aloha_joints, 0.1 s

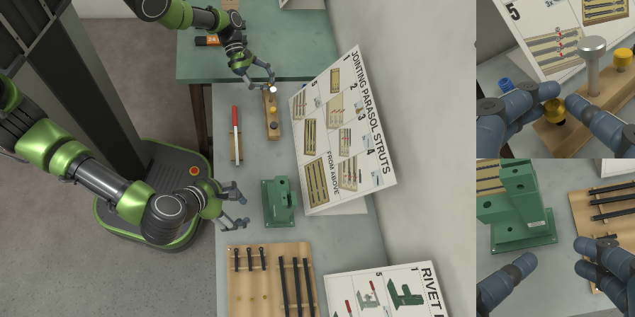R joints 13 -21 106 56 -78 38, 443 -171 176, 65 16 -74, 24 -97 0, 32, tips 0 -25 145, 12 24 147, -12 24 147. L joints 55 -7 62 56 -90 -41, 405 311 68, 91 -22 -35, -33 -90 -30, 10, tips 0 16 144, 12 -4 145, -12 -17 146. Torso joints 770. Base. Camera 469 -384 927, -9 41 -91, 96 29 4
[0.956, -0.125, 1.079, 0.978, -1.571, -0.715, 0.08, 0.000, 0.016, 0.144, 0.012, -0.004, 0.145, -0.012, -0.017, 0.146, 0.234, -0.361, 1.848, 0.973, -1.361, 0.662, 0.25, 0.000, -0.025, 0.145, 0.012, 0.024, 0.147, -0.012, 0.024, 0.147, 0.770, 0.000, 0.000, 0.000]

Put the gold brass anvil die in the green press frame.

[0.997, -0.202, 1.209, 0.912, -1.660, -0.708, 0.05, 0.000, 0.014, 0.144, 0.012, -0.005, 0.145, -0.012, -0.014, 0.145, 0.235, -0.362, 1.848, 0.973, -1.361, 0.661, 0.25, 0.000, -0.025, 0.145, 0.012, 0.024, 0.146, -0.012, 0.024, 0.146, 0.770, 0.000, 0.000, 0.000]
